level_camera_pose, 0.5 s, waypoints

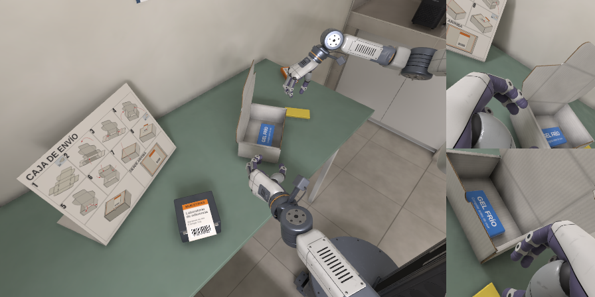R 290 628 863, -1 100 0, -95 -1 -31, 35, tips 15 22 125, 25 72 127, 6 72 126, -10 40 66, -22 39 60. L 134 594 469, 35 31 88, 93 0 -37, 50, tips 15 -14 124, 24 -79 125, 7 -79 126, -10 -40 66, -21 -39 60. Base. Camera 764, 0 75 66, 100 0 0
R573657466499600500405499469035t500500500i500500500m500500500r500500500l500500500 L533649367535531588593500463050t500500500i500500500m500500500r500500500l500500500 B500500500

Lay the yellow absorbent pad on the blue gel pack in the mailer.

R577660469500600500439499421086t500474499i499525499m500526499l501500500 L533649367536532588593501462051m501500499r500500499l499499499
